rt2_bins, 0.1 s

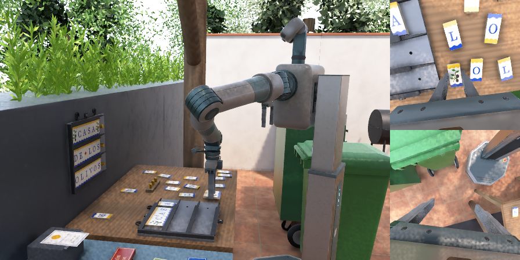R 346 -414 1036, 0 0 -100, 0 100 0, 128. L 285 390 827, 0 0 -100, 39 -92 0, 37. Base. Camera -401 1556 1367, 55 -82 -18, -83 -56 1

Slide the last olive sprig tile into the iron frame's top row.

0 128 128 128 128 128 128 0 137 137 133 128 128 129 255 128 128 128
